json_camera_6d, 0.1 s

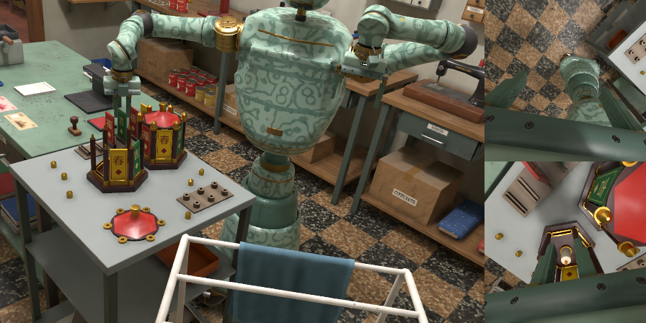R -394 -158 1502, -13 86 49, 94 -4 33, 27. L 315 -176 1285, -13 86 49, -95 -26 20, 110. Base. Camera 852, 13 -86 -50
{"right": {"position": [-0.394, -0.158, 1.502], "rotation": [-0.300, -0.511, 0.805, 0.944, -0.040, 0.326], "gripper": 0.027}, "left": {"position": [0.315, -0.176, 1.285], "rotation": [-0.295, 0.439, -0.849, -0.947, -0.256, 0.197], "gripper": 0.110}, "base": [0.000, 0.000, 0.000]}

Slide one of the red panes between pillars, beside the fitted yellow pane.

{"right": {"position": [-0.418, -0.175, 1.534], "rotation": [-0.438, -0.507, 0.743, 0.889, -0.122, 0.441], "gripper": 0.027}, "left": {"position": [0.315, -0.176, 1.285], "rotation": [-0.295, 0.439, -0.849, -0.947, -0.255, 0.197], "gripper": 0.110}, "base": [0.000, 0.000, 0.000]}
